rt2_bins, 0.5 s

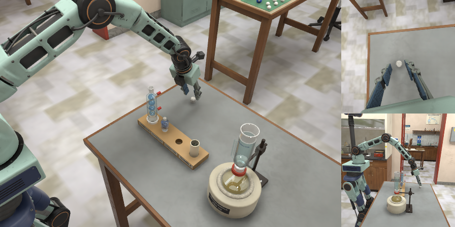R 734 -46 59, 38 7 -92, 18 -98 0, 46. Camera 27 -644 837, 50 51 -70, 72 -70 0

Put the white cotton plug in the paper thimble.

0 134 127 112 128 128 128 171
